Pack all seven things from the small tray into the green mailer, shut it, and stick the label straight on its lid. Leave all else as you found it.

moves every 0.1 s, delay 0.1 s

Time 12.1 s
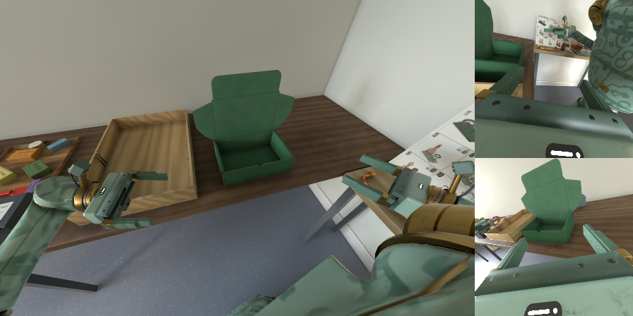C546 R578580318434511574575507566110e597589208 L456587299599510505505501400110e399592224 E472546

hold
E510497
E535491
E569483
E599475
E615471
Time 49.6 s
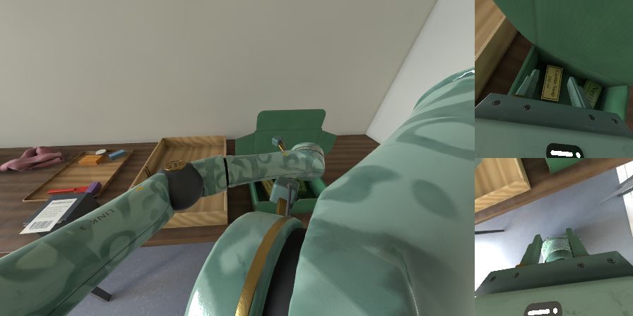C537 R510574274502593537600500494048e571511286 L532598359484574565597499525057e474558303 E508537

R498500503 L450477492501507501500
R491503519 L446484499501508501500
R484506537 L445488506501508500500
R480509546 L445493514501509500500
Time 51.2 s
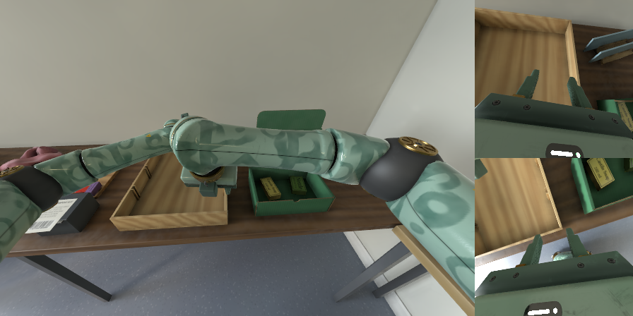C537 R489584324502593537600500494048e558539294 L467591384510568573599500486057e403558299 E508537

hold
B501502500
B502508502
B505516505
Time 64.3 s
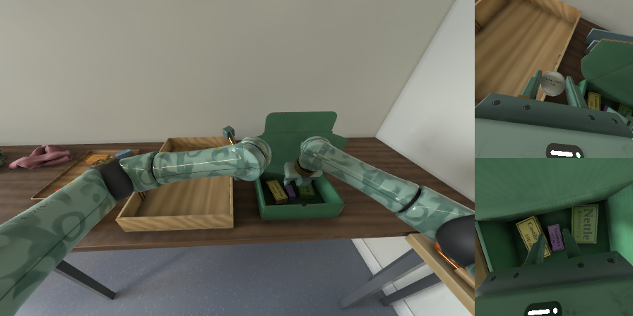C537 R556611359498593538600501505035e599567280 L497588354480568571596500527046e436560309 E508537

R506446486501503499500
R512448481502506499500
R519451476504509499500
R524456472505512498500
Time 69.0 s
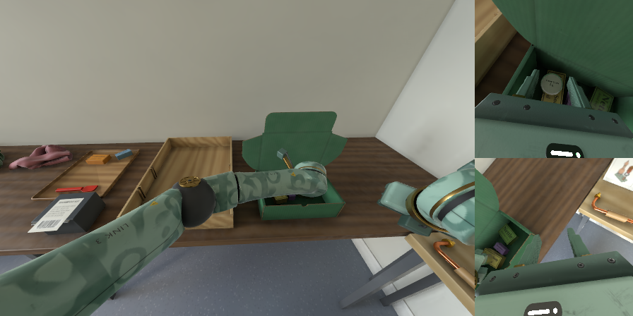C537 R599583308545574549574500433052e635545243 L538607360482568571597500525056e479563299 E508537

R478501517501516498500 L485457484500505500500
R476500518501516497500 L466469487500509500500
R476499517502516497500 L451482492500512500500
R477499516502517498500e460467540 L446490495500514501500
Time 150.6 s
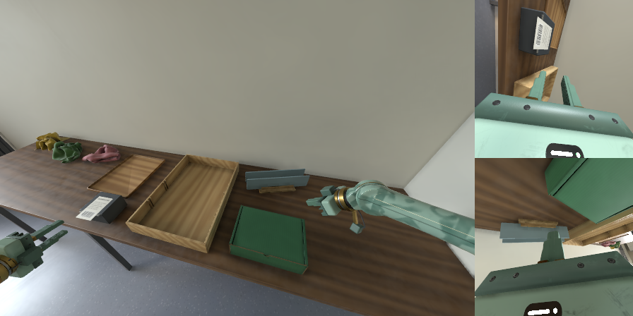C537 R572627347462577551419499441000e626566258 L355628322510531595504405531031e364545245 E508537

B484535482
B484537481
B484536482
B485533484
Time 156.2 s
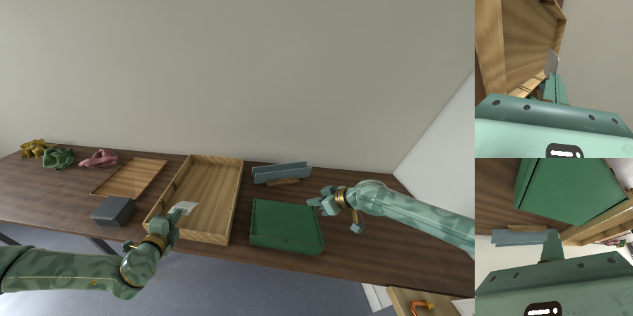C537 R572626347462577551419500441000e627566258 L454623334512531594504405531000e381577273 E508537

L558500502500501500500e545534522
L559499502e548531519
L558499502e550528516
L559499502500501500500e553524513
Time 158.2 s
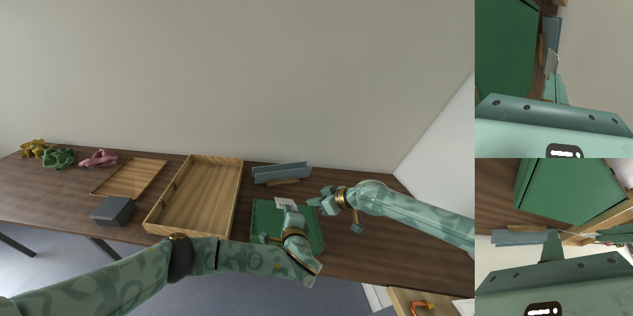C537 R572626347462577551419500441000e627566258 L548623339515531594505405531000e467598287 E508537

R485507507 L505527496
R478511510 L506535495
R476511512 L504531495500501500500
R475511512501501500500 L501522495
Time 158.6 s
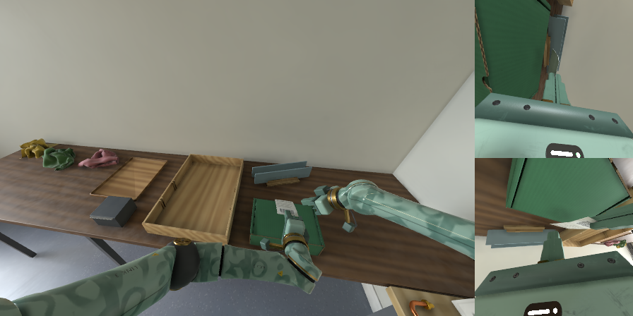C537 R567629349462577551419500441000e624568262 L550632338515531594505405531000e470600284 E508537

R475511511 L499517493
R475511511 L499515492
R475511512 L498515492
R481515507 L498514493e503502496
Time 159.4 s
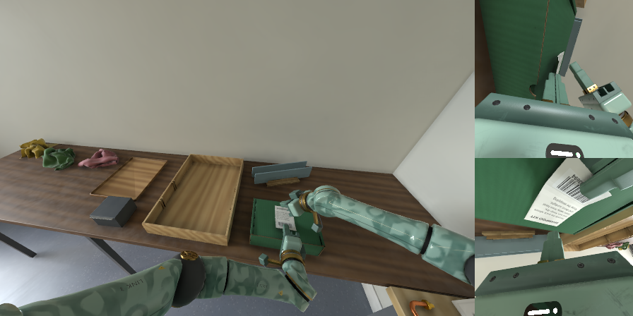C537 R551643356463577552419500442000e611578271 L549646333516531594505405530000e473603279 E508537

R500513499
R500508500
hold
R500503500500500500500
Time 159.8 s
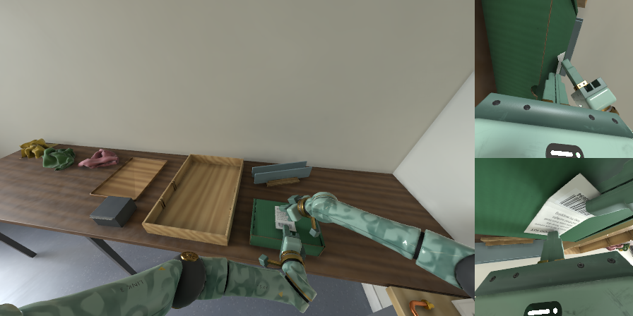C537 R551648356463577552419500442000e609581271 L550647333516531594505405531000e473603279 E508537

hold
hold
L499499499500500500513
L499498499
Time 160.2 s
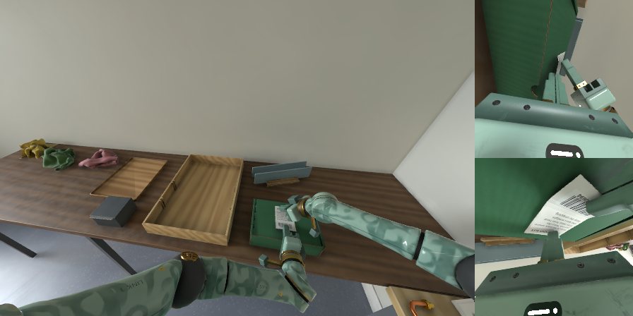C537 R552648356462576553419500442000e609581271 L550647333516531594505405531000e473603279 E508537

L499499498
L499499495
L496499479
L493501462498501501500
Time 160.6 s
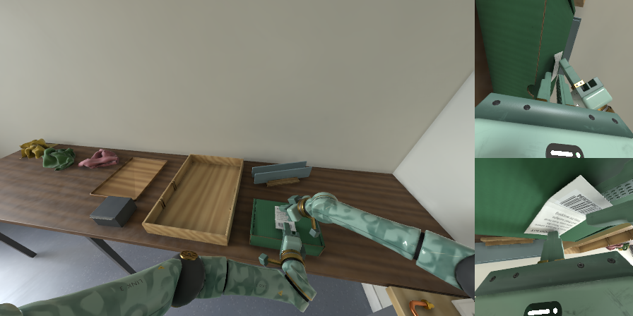C537 R551648355462576553419500442000e609581271 L549645333516530594504405529012e473603279 E508537

L487505463496504502500
L483510474493508503500e469508505
L478517485489511504500e462501516
R501503499 L476524493486513504500e460496522
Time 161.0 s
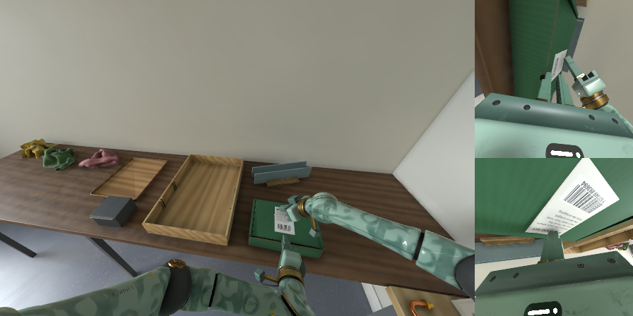C537 R551648356462576553419500442000e609581271 L545646321521534592508406533011e464608278 E508537

R500503494500497499500 L476528500485512505500
R499504488500494499500 L477528505486510506500
R499504484499492500500 L480528506489506505500
R500501502500500500500 L500501502500500500500
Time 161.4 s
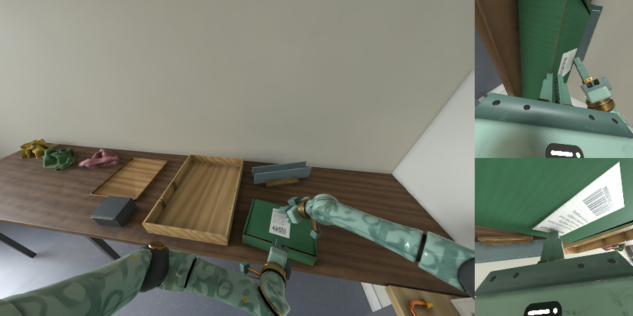C537 R551648353460576552421501438000e610581271 L540648320536546581518411543007e450604287 E508537

R500501509 L501501502500499500500
L501503502498500501500
L498504501497500502497
hold
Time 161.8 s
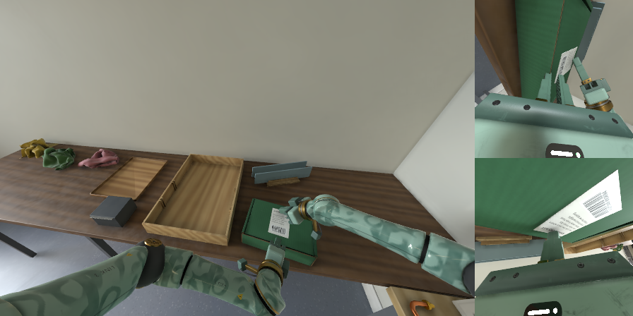C537 R551648353460576552421501438000e611581269 L539647319538546580517411543011e449604287 E508537

L499503500499500501500
L499502500
L499500500
L499496501
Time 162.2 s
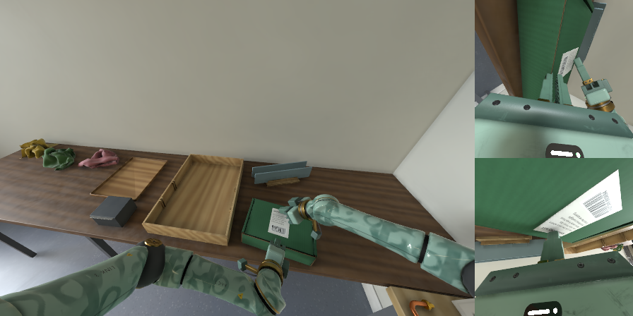C537 R551648353460576552421501438000e610581270 L539648319537547580518412543007e449604287 E508537

L500492501
L500489500
L499490494
L496495487
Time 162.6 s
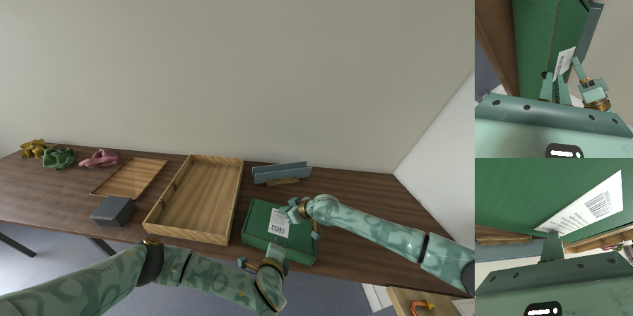C537 R551648353460576552421501439000e610581269 L539645319537547580518412544007e449604287 E508537

L494501483e496504494
L493505482
L495506486
hold
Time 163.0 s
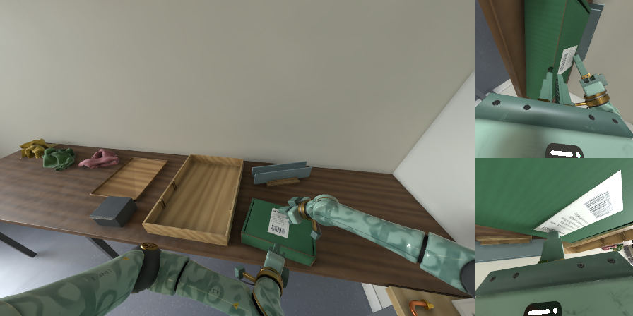C537 R551648353460576552421501438000e610581270 L537646312537547580518412544007e447606285 E508537

L500501498
hold
hold
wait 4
L490509505498504502500
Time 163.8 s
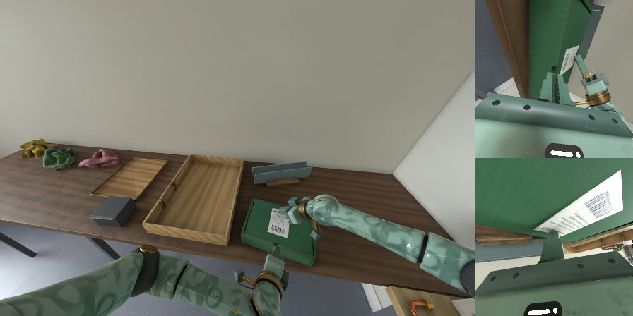C537 R551648353460576552421501438000e610581270 L537646312537547580518412544007e447607284 E508537

L479518510497509503500
L472523513496511503500
L474521513496510503500e474480520
R500502499 L485514512497507503500
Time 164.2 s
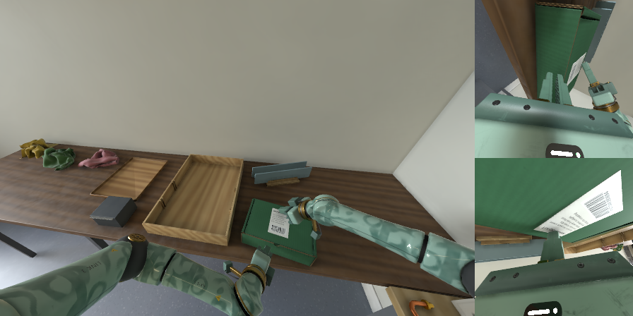C537 R551648353460576552421501438000e610581269 L529653315544552573527415545007e438603289 E508537

R500503499 L497505510
R500504499 L502501506
R500505498 L502499504
R496505491499499499500
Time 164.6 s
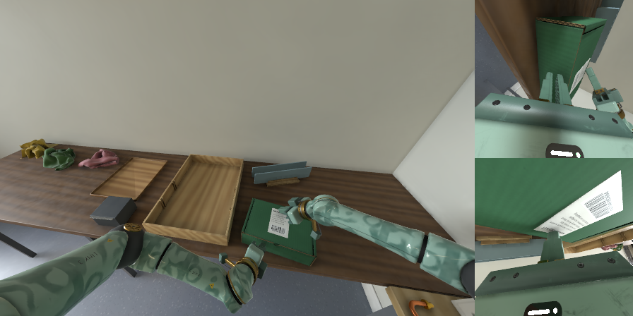C537 R551648353460575552421501439000e610581270 L526656319546554570531416545007e435598293 E508537

R492505482498498499500
R488505476498497500500
R486505474498496500500
R486505474497496500500
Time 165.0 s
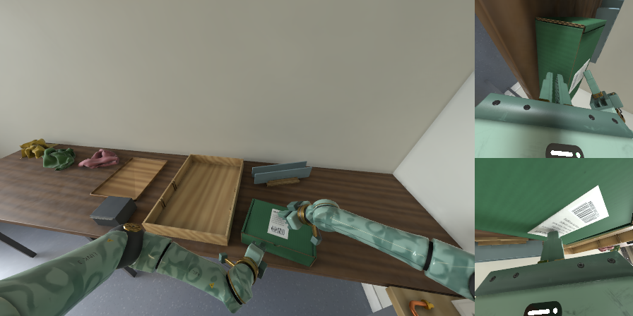C537 R548649347460576552422502437000e612582267 L526656319546555570531416545007e435598293 E508537

R486505474497495500500
R488505474498495501500
R488505473498494501500
R489504473497494500500
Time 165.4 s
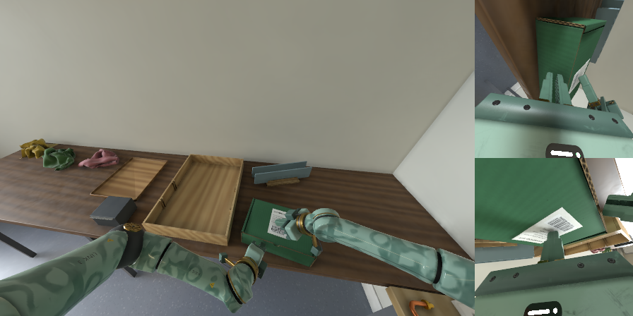C537 R544649338457576549426501432000e614584264 L526656319546555570531416545007e435598293 E508537

R489504474497494500500
R492504482
hold
R498504495
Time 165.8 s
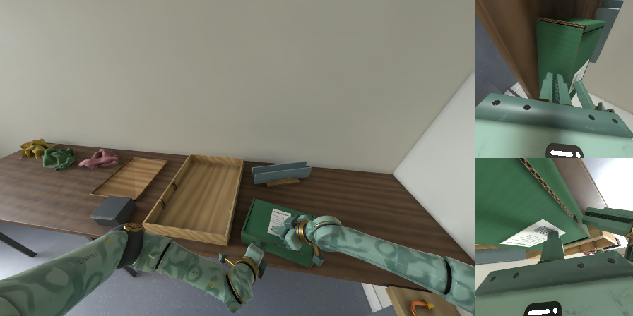C537 R541649331454576545430501428000e616584261 L526656319546554570531416545007e435598293 E508537

hold
R500501496499499500540 L499499499500500500523
R503485494499499500540 L491495491
R510467491499500500535 L480489485
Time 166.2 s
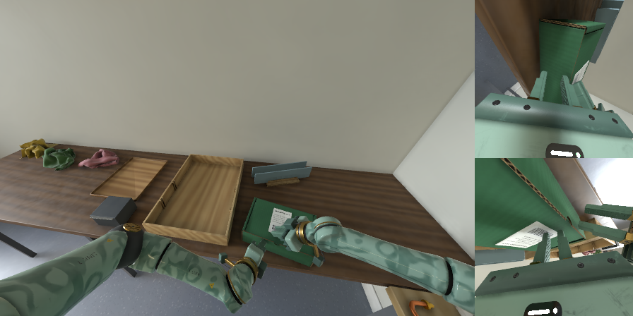C537 R540649330454577544431500428031e616584261 L526655319546554570530416545030e435598293 E508537

R519458483 L469480489
R528460474 L463472498e461483504
R534463471 L462468505e459477506
R532466473 L462469506e459474504
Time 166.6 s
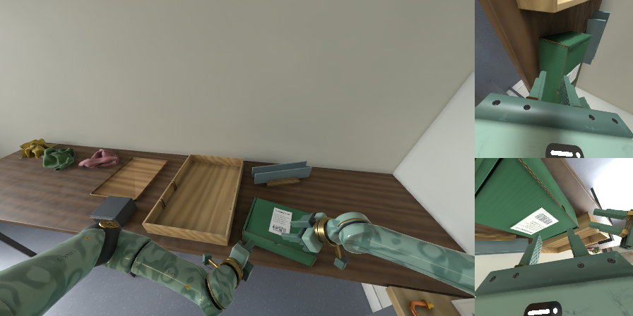C537 R549633322454577544431500428050e626575254 L513646315546554570531416545030e423595293 E508537

R520478482 L461468507e459472501
R507491493 L464470506e462472499
L476481505
R500500500
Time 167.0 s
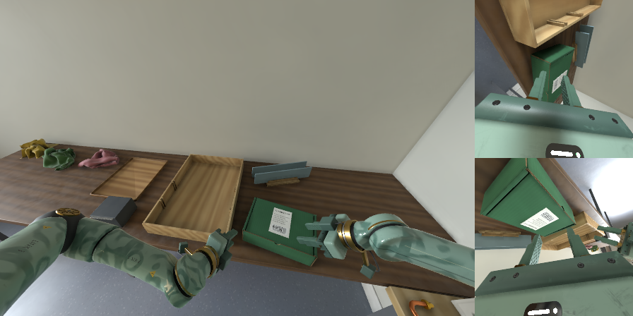C537 R556625316454577544431500428050e633566245 L498634318546554570531416545030e406584294 E508537

hold
hold
R499509516500499499460
R499519532500497499460
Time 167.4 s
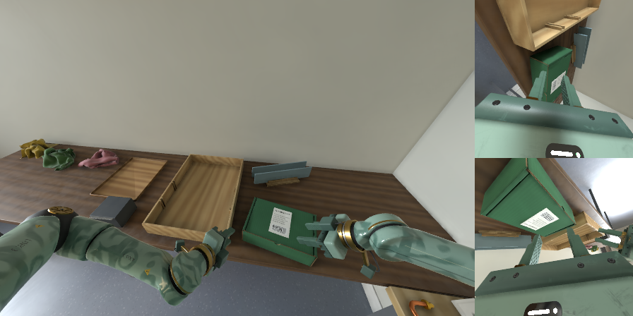C537 R556626317454577544431500428050e633566245 L497633318546554570531416545030e403582293 E508537

R498524540500497500464 L500500500
R499524540500497500500
R499523539500497500500 L500499499
R499523539500497500500
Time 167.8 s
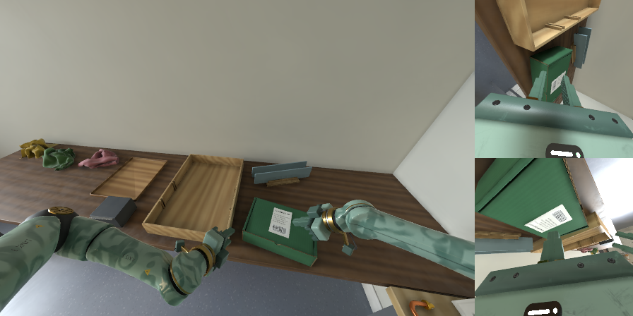C537 R556636333452577541434499424000e626571255 L497633318546554570531416545030e403582293 E508537

R499524540500497499500
R499523538
R499520524501499500500
R500516509
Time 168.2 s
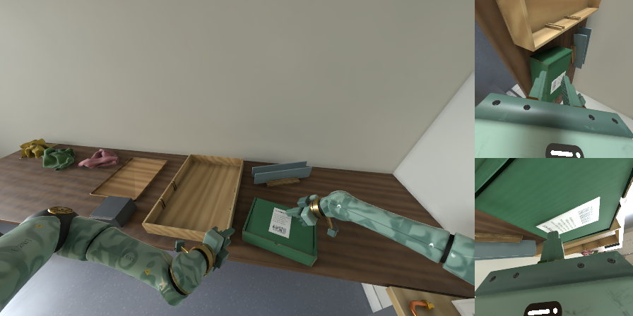C537 R555645348450577539437499422000e616577266 L497633318546554570531416545030e403582293 E508537

R501512500
R500508499
hold
R500506499499500499500
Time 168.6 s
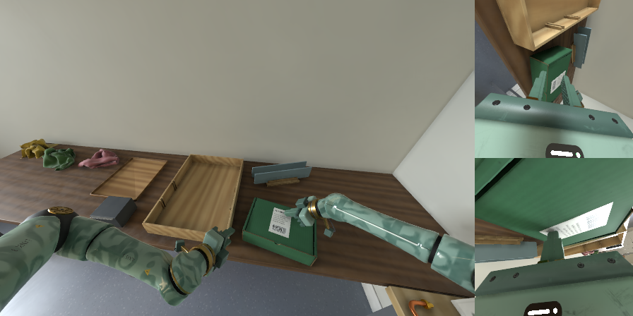C537 R555648350450576541437500422000e613580268 L497633318546554570531416545030e404582293 E508537

R499502498
R498498494e504494500
R493497481e510492494
R488497470
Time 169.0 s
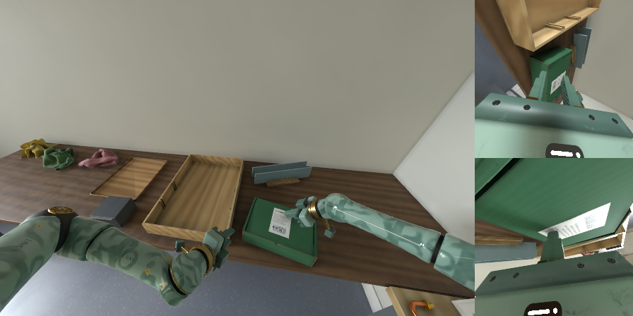C537 R555648347450577540437500422000e613579267 L497633318546554570531416545030e403582293 E508537

R490503474
R495508487
R499507497
hold
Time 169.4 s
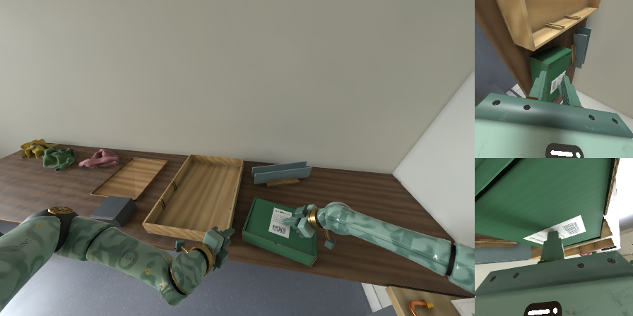C537 R552649340450577541437500422000e617579264 L497633318546554570531416545030e403582293 E508537

R500497499
R500490499
R500489500
hold
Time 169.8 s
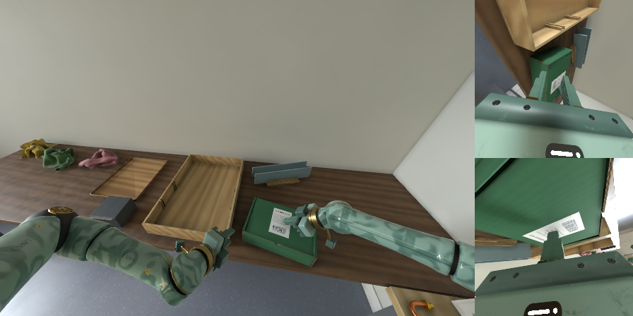C537 R552646340450577540437500422000e618578264 L497633318546554570531416545030e403582293 E508537

hold
R500499500
R500496498500500500540
R504482490500500500540
R509467479500501500540
